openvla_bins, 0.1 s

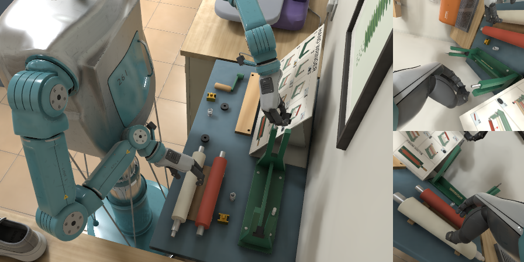R -25 141 1221, 21 63 75, 93 11 -35, 53, tips 15 13 124, 21 80 125, 4 81 125. L 238 -42 1119, 55 52 65, 20 -84 50, 19, tips 15 -29 124, 20 -63 125, 4 -63 125. Base. Camera 1145, 0 -60 -80

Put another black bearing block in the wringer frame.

128 128 128 127 129 126 141 128 128 128 128 128 128 128 128 128 128 128 128 128 129 128 13 128 128 128 128 128 128 128 128 128 128 128 128
